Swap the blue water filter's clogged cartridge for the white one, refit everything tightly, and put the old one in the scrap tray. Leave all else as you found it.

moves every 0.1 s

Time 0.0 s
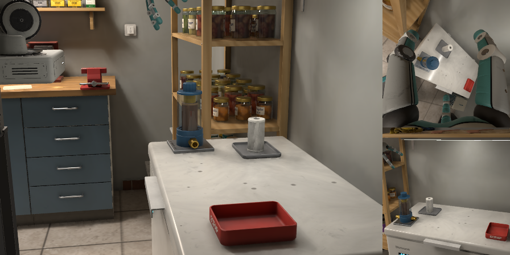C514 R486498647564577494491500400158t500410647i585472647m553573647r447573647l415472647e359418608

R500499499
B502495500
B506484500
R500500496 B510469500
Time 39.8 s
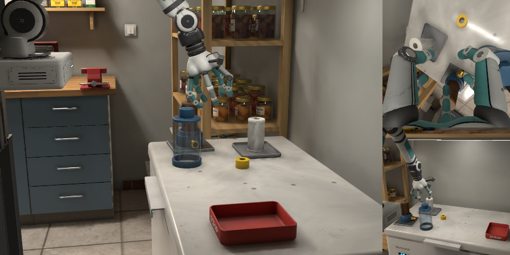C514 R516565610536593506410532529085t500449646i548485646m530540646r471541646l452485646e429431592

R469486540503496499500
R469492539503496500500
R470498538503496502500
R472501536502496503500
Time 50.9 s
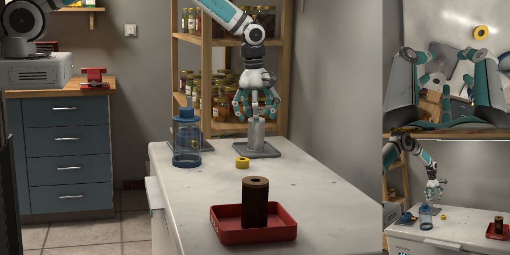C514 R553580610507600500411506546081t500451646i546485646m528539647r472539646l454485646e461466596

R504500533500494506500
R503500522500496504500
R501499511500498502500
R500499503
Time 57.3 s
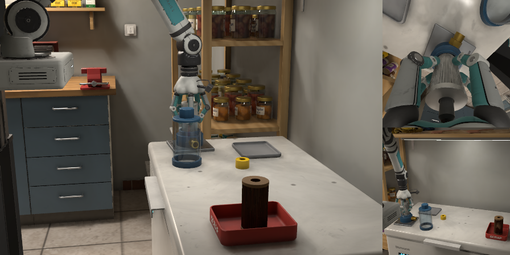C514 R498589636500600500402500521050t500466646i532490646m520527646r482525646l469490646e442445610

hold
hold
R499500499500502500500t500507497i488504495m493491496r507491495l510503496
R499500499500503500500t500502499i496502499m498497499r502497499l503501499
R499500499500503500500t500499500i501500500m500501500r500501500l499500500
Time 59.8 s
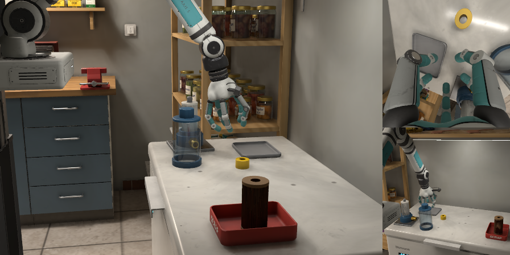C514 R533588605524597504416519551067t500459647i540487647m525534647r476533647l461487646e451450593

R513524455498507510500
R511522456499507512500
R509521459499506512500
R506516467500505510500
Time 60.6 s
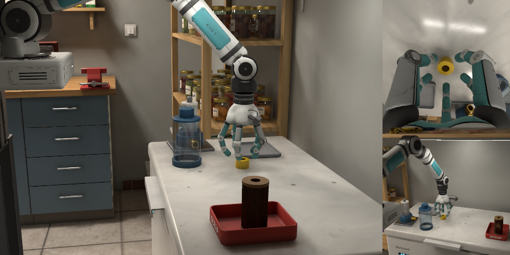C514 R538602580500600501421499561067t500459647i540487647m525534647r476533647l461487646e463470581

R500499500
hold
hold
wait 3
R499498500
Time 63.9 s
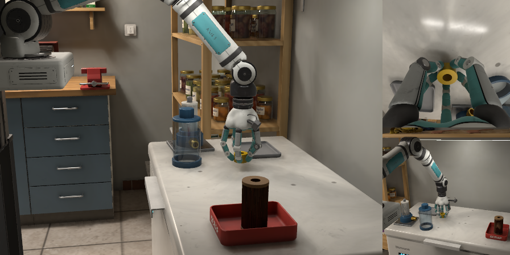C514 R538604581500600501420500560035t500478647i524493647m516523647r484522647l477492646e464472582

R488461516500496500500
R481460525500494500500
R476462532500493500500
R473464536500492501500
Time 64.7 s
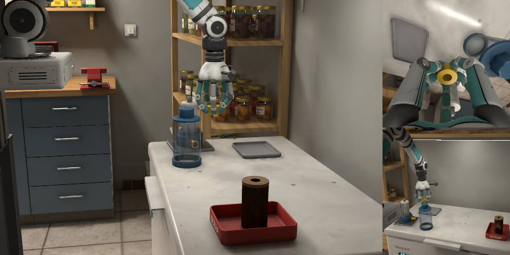C514 R517573610501600500409501541035t500479647i524493647m516523647r484522647l477492646e444443595

R469473541500490501500
R469476541501490501500
R469478540501490501500
R473482535500492500500
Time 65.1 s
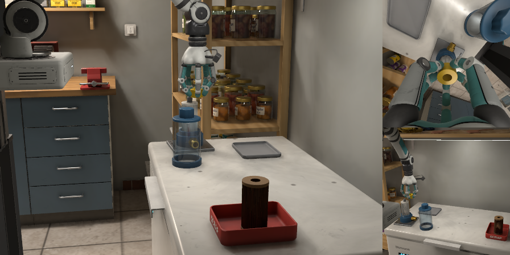C514 R504563628500600500404500527035t500479647i524493647m516523647r484522647l477492646e432434601

R478487528500494500500
R485497518501496501500
R491507509501497501500
R497507503t500509496r509490494l510504495
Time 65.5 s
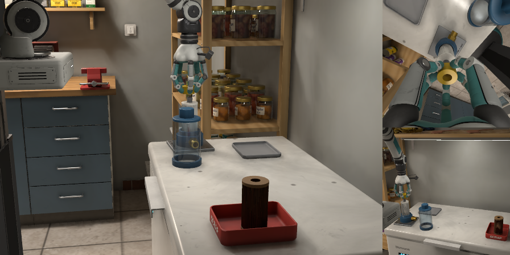C514 R498563635500600500402500521035t500479647i524493647m516523647r484522647l477492646e428433604

hold
R499499499
hold
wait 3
R500499498
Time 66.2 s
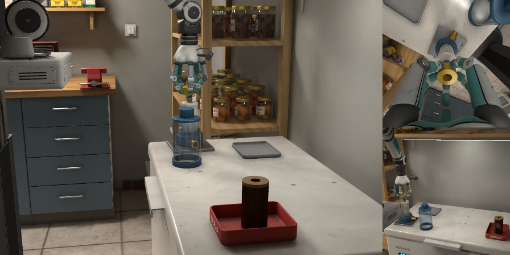C514 R498564636500600500402500521035t500478647i524493647m517523647r484522646l477493646e429433605

hold
hold
hold
R500499499
R501501499
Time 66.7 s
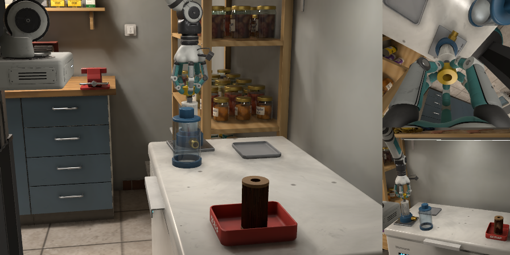C514 R499564635500600500402500521035t500478647i524493647m517523647r484522646l477493646e429433604

R501505499
R500508499
R499509499
R499510498
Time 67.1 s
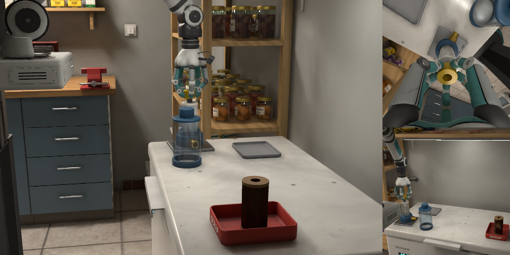C514 R499567635500600500402500521035t500478647i524493647m517522647r484522646l477493646e431434605

R499511499
R499509499t501509496m489488493r509490495
hold
R499501499
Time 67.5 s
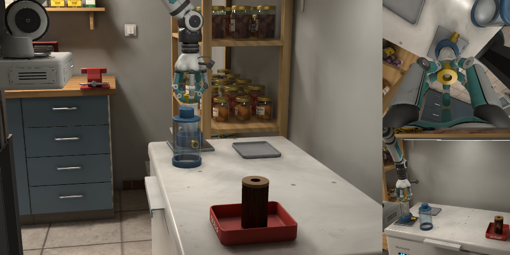C514 R499570635500600500402500521035t500478647i524493647m516522647r484522646l476493646e433436606

hold
hold
R499499499
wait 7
R499500499500502500500t501506498i490503496m492492496r506493497l507503497
R499501499500504500500t500502499i497501499m498497499r502498499l502501499
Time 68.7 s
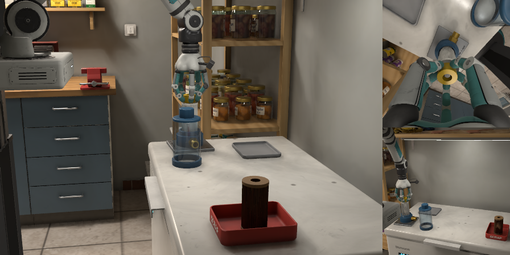C514 R499570635500600500403500522035t500478647i524493647m516523647r484522647l476493646e433436606

Rt500499500i501500500m500501500r500501500l499500500
R499501499500502500500
R499500499500502500500t500499500i501500500m500501500r500501500l499500500
R499496499m500501500r499501500
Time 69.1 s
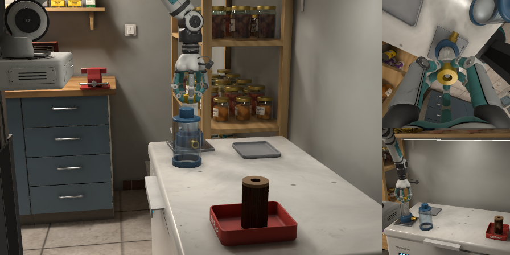C514 R499570635500600500403500526039t500477647i526493647m518524647r484524647l475492646e433436606

R499487498501501499500t500497500i503499500m502503500r498503500l497499500
R498479496501501498500t500491499i507497499m504506499r496505500l493498500
R497478485502503494500t500488499i509496499m505507499r494507500l490497500
R497484472504505490500t500488500i510496500m506508500r493508500l489496500
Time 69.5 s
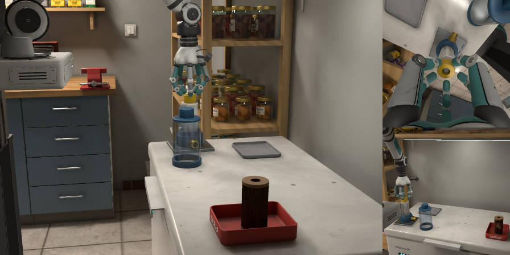C514 R499564633504600501404504528052t500469647i531490646m521529647r480528647l469490646e427432603

R495493459505508487500t500489500i510496500m506508500r493509500l489496500
R495500450505510486500i506498500m503505500r496506500l493497500
R495503445502510492500m501502500r498502500l497499500
R496503444499510501500m499499500r500499500
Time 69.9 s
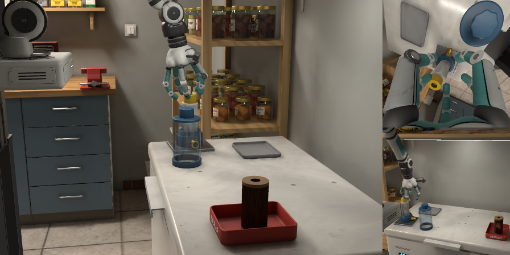C514 R498563613521598506411517541071t500458647i540487646m526535647r474536647l460487647e419425593

R497503447498510509500r501498500
R498503450497510513500
R499502460497508513500
R499501473498505511500
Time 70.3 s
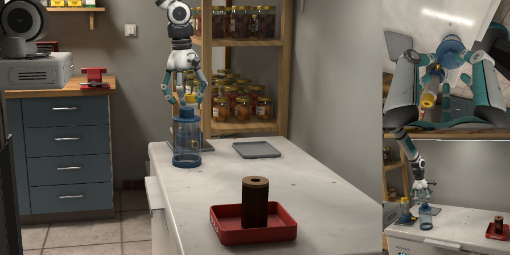C514 R497564592506600501416505553069t500458647i540487646m525534647r475534647l460487647e423427587

R498500486499502507500
R498500495
hold
hold
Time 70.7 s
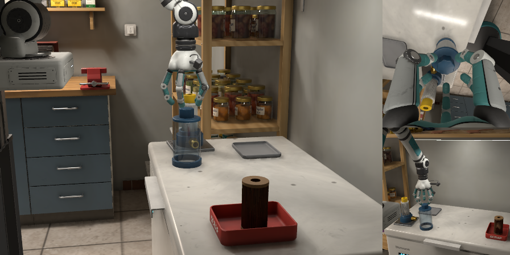C514 R496565589500600500416500555068t500458647i540487646m525534647r475534647l460487647e425428586

R500499499
hold
R499499499500501500500
hold
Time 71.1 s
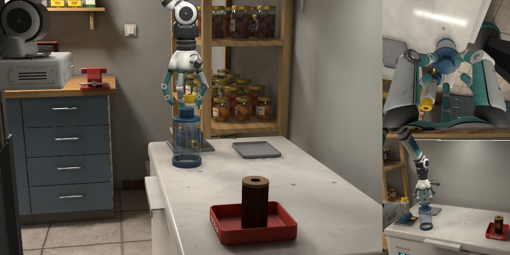C514 R496564589500600500417500555068t500458647i540487646m525534647r475534647l460487647e426428586

hold
hold
hold
R499504499t500504500i497501500m498497500r503497500l503501500
R499508500t500505500i496501500m497496500r504496500l505502500
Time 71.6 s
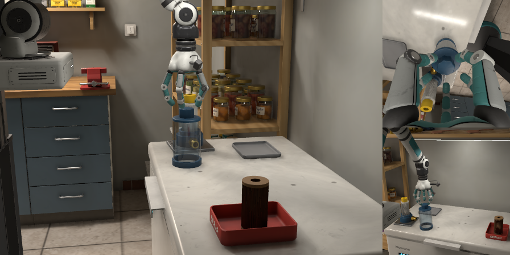C514 R496566589500600500417500555065t500460647i539487646m524533647r476533647l461487647e426429586

R499509500t500505500i496501500m497496500r504496500
R499509500t500505500i496501500m497496500r503495500l505502500
R499509499t500505500i496501500m497496500r503495500l505501500
R499508499t500505500i496501500m497496500r503495500l505501500
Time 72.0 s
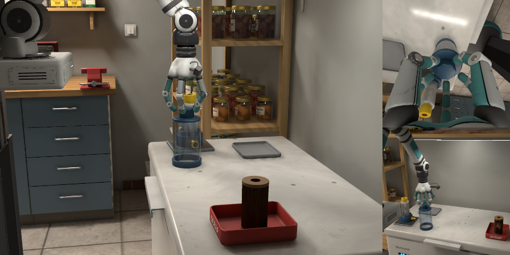C514 R496570589500600500417500555052t500466647i534489646m520528647r480527647l467489647e429430586

R500508499t500505500i496501500m497496500r503495500l505501500
R499508500500499500500t500505500i496502500m497496500r503495500l505502500
Rt500505500i496502500m497496500r504495500l505502500
R499500499t500505500i496502500m497496500r504495500l505502500
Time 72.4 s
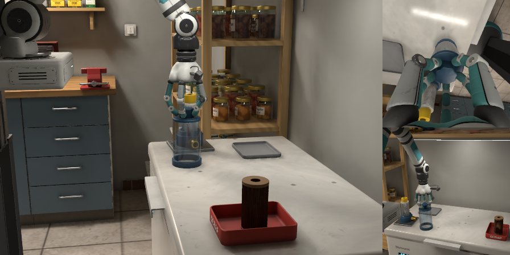C514 R496573589500600500416500555041t500471647i530491646m517524647r483523647l472491647e431432586

R499499499t500499500i496501500m497495500r502498500l505502500
Rt500499500i496501500m499499500r501499499l501500500
Ri495501500
Rt500508497i492503497m493492496r507490495l510503496
Rt500521490i476508486m483477485r517476484l527509485
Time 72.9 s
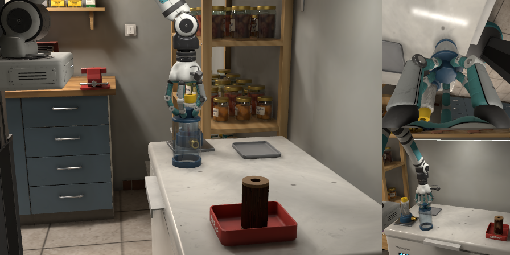C514 R496573589500600500416500555040t500471647i527491647m516522647r484522647l473491647e431432586

Rt500525487i470510480m480472479r521471478l533511479
hold
Ri471509482r520473479
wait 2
R499489499
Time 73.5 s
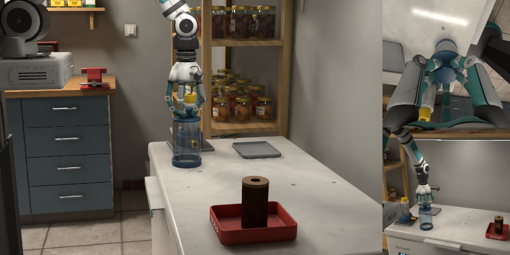C514 R496573589500600500416500555036t500473646i525492646m515521646r485521647l475492646e431432586

R499477500
R500465505500498500500
R499456510500495500500t500524486i470510480m480472478r521471477l533511478
R500450517500491500500t500527484i466511476m478469474r523469473l536512474
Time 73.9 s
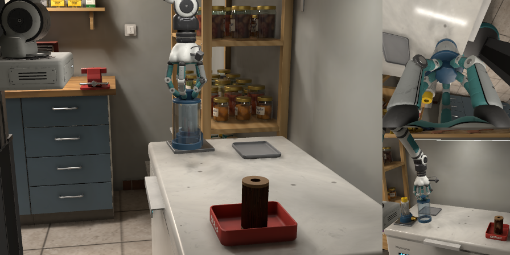C514 R496557592500600500414500550036t500473646i525492646m515521646r485521647l475492646e422427587

R500448522500489500500t500530482i463512473m476467470r525466469l539513470
R501448524500488500500t500531481i462512471m475465468r526465467l540514468
R501448525501487500500
R501450527501487500500
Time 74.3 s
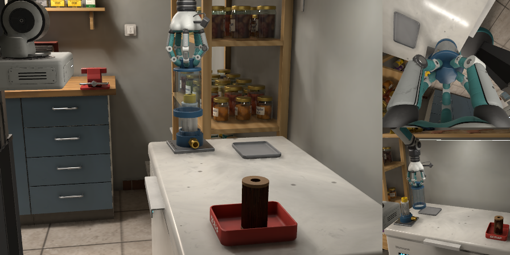C514 R497534603501600500406501533036t500474646i525492646m515521646r486521647l475492646e410422588

R500453529500486500500
R500460534500483501500
R501468538500481501500
R502481542500479500500
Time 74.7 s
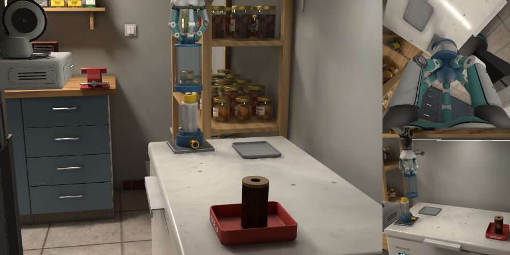C514 R498519619500600499400500508036t500474646i525492646m515521646r486521647l475492646e406421591

R501495543501479500500
R500508538501482500500
R501517528501486500500
R500527515501492500500
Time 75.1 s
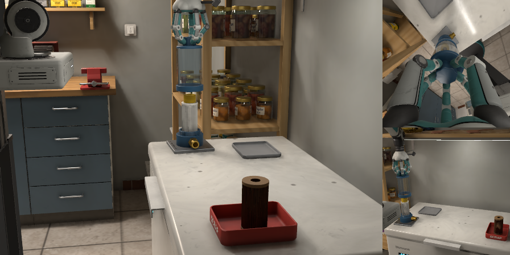C514 R498524635500600500402500483036t500474646i525492646m515521646r486521647l475492646e411423596

R499535504501497500500
R499540500
R499541499
R499542498
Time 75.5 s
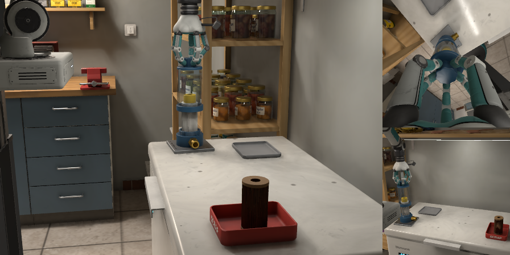C514 R498542635500600500402500482036t500474646i525492646m515521646r486521647l475492646e418426600

R499540498
R499532498t500530481l540512469
R499521499
R498510499
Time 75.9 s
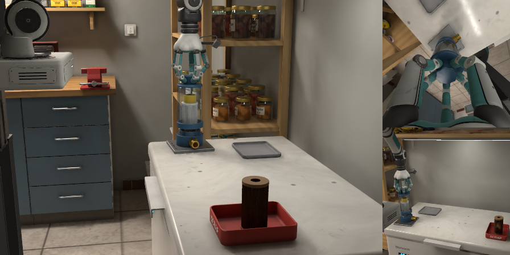C514 R498555635500600500402500482036t500473646i525492646m515521646r486521646l476492646e424430602

R498503499
hold
hold
R499499499
R499500500
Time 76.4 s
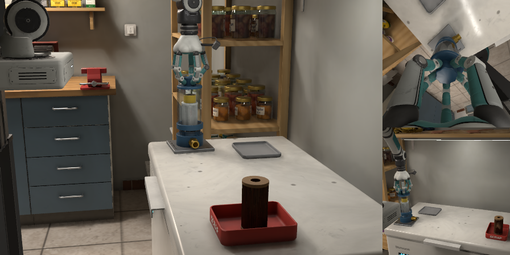C514 R498556635500600500402500482036t500473646i525492646m515521646r486521646l476492646e425430603

R499502500
R499504499
R499506498
R499506498500501500500
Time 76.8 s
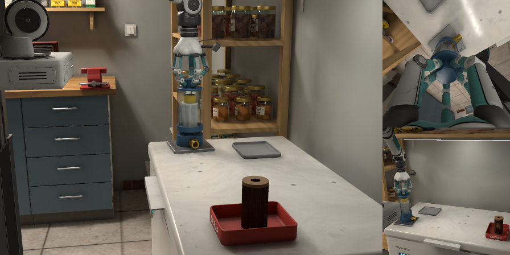C514 R498557636500600500402500482036t500473646i525492645m515521646r485520646l475492646e425431603

R498506498500507500500
R499503499500516500500
R499501500500528500500
R499501500500538500500
